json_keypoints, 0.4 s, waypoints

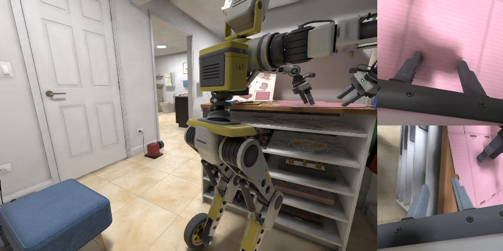R 454 -258 893, 22 65 -72, 57 52 64, 40. L 585 -78 868, 34 -35 -87, -72 -69 0, 66. Base. Camera -551 -475 957, 54 81 -22, 83 -56 -2
{"right": {"points": [428.1, -335.9, 980.3, 437.3, -273.2, 874.1, 471.4, -241.9, 912.6]}, "left": {"points": [544.6, -36.0, 973.3, 553.8, -107.5, 868.3, 615.8, -48.5, 868.4]}, "base": [0.0, 0.0, 0.000]}

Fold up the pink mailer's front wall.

{"right": {"points": [431.1, -333.7, 966.3, 440.3, -271.1, 860.0, 474.4, -239.7, 898.5]}, "left": {"points": [501.1, -41.5, 969.4, 508.5, -111.9, 863.3, 571.4, -52.8, 863.6]}, "base": [-0.1, 0.0, 0.000]}
